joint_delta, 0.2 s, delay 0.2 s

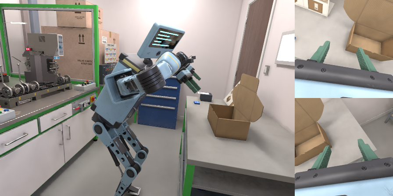R joints 142 51 -78 135 71 -104 89, 472 -224 299, 74 -16 -65, -20 -98 1, 70. L joints 142 49 -78 134 71 -105 91, 474 214 304, 75 16 -65, 21 -98 1, 70. Torso joints 366. Base. Camera 463 -1175 485, -25 93 -26, 96 28 6

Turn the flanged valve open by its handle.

L500500500501500500500500 B499497440
